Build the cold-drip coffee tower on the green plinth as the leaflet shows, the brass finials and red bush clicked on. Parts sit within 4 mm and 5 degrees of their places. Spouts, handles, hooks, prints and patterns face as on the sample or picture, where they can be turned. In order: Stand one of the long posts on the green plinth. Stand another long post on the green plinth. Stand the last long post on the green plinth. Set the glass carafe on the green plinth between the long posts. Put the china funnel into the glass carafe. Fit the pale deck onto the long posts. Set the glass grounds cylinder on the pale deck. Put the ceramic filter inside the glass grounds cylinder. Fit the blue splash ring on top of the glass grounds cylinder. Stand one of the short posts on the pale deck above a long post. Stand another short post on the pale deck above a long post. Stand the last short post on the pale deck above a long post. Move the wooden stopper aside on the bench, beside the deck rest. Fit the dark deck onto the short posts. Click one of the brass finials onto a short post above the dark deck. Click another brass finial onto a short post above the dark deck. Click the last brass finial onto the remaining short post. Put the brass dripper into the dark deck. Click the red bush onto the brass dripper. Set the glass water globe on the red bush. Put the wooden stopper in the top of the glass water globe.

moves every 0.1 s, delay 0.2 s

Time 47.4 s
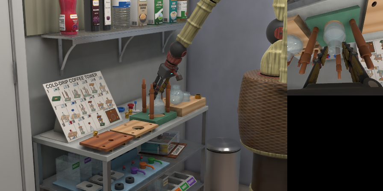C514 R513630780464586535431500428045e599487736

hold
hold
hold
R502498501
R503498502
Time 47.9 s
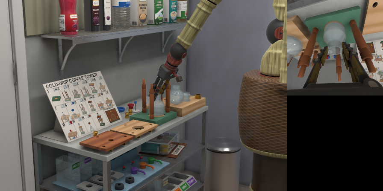C514 R513631780464586535431500428045e599488736

hold
hold
hold
R501499500500500501500
R500501500
R501503500501500501500
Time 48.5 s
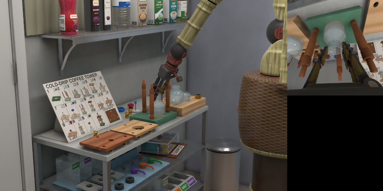C514 R513631781464586535431500428045e600488737

R501504501
R501504500
R501503500
R502502500
hold
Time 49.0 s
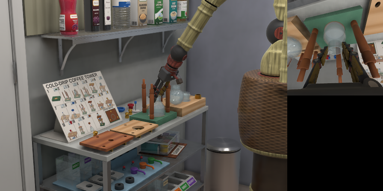C514 R513634781463586536431500428045e600491736

hold
hold
R501499500500500500518
hold
hold
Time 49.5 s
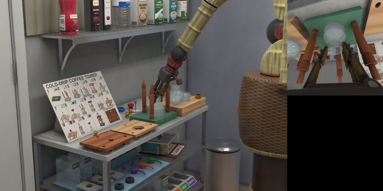C514 R513634781463586536431500428045e600491736

hold
hold
hold
hold
hold
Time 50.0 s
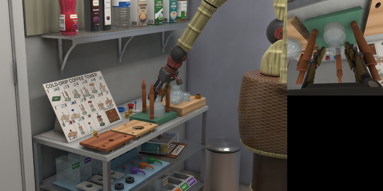C514 R513634781463586536431500428063e600491736

R504492498
R508485495
R517472492499502500500
R526463492499504499500
R535458497497508498500
R542459503496511496500
